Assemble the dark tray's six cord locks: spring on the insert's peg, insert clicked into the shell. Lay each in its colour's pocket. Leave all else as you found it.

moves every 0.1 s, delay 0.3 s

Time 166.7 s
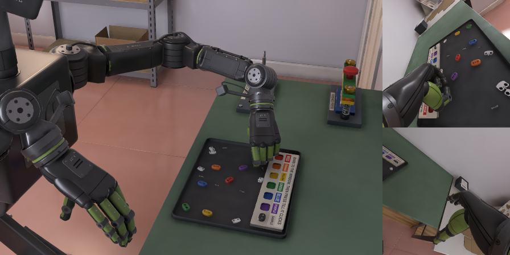C531 R461643421500600500594500466096t515488623i521606624m504606625r487607622l472604602e385627384 L540693535500600496499504600000t518463606i519444608m506457574r490460566l478461560e487647609

hold
hold
Lt500496500i501505500
hold
Lt500496500i500505500
Lt500499500i499500500
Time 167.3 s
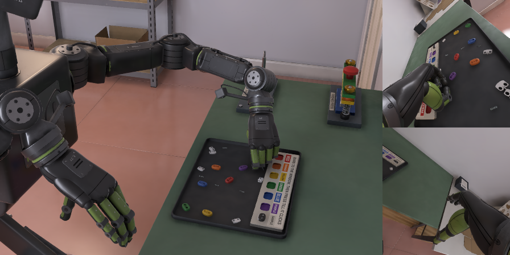C531 R461643421500600500594500466096t515488623i521606624m504606625r487607622l472604602e385627384 L540694535500600496499504600000t518462606i519444608m506457574r490460566l478461560e487647609

Lt500499498i500502498m500500499r500500499l501500499
Lt500498498m500500497r500500497l501500497
hold
Li500502500m500500497r500500497
Lm500500497r500499498l500499498
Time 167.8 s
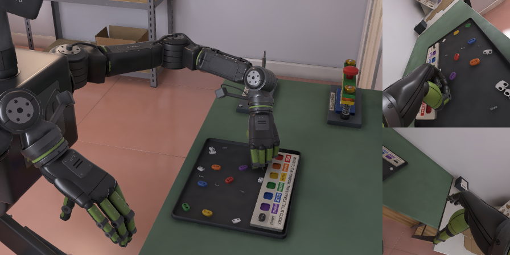C531 R461643421500600500594500466096t515488623i521606624m504606625r487607622l472604602e385627384 L540694535500600496499504600000t517460606i519448607m507457573r490460564l479461558e487647609

Lm500500497
Li500502499r500499498l500499498
L500497500l500500499
L500494500
L500490500
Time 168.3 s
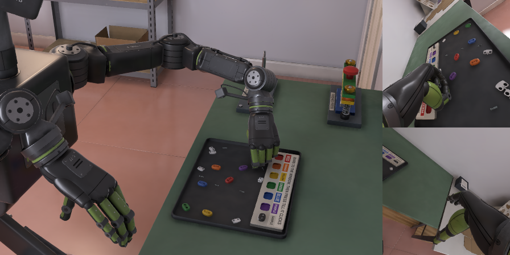C531 R461643421500600500594500466096t515488623i521606624m504606625r487607622l472604602e385627384 L540694535500600496499504600000t517460606i519448608m507457569r490459561l479460556e487647609

L502489501
L506490502
L507494502
L504497501
hold
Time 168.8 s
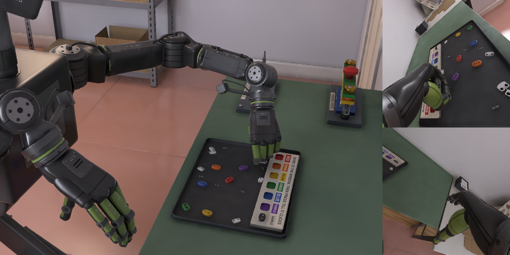C531 R461643421500600500594500466096t515488623i521606624m504606625r487607622l472604602e385627384 L542690535500600496499504600000t517460606i519448607m507457569r490459560l479460555e488646608

hold
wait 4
L497501500500504500500i500501499r499500501
L494503499499508500500t501500500i500499500m500500502r500500502l500500502
L493505498498510500500t500502500i499496500r500501505
L493505498498510500500t500503501i499495501r500501505
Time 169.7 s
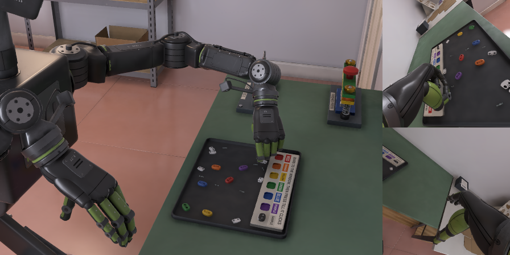C531 R461643421500600500594500466096t515488623i521606624m504606625r487607622l472604602e385627384 L543690535500600496500504600000t517460606i519448607m507457569r490459560l479460555e488646607

L496504499499506500500m500500502r500501503l500500502
L498503501500502500500i500498500m500500502
L499503501m500500502
L499503500m499500502
L499503500m499500502l500501501
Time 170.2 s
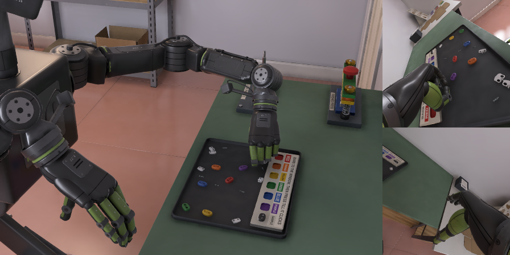C531 R461643421500600500594500466096t515488623i521606624m504606625r487607622l472604602e385627384 L540692534499600494514506599000t517463606i518443608m507457571r490460566l478460558e489648606

L499502500
Lm500500501
Ll501500501
hold
Lt500499500
